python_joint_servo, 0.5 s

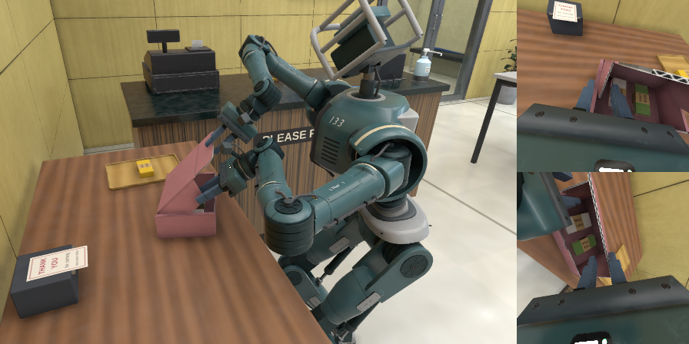R joints 124 18 -100 120 -106 84 13, 442 -15 213, 71 -1 -70, 70 1 71, 22. L joints 85 38 -89 133 -151 94 93, 475 105 128, 84 0 -55, 2 -100 3, 30. Torso joints 283. Base. Camera 417 917 615, -10 -88 -46, -99 10 2
right.servo_j([2.160, 0.317, -1.748, 2.087, -1.855, 1.471, 0.225])
right.gripper.move(0.022)
left.servo_j([1.491, 0.668, -1.554, 2.319, -2.629, 1.647, 1.631])
left.gripper.move(0.030)
torso.move(0.283)
base.move(0.000, 0.000, 0.000)

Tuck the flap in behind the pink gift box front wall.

left.servo_j([1.537, 0.876, -1.489, 2.427, -2.527, 1.571, 1.491])
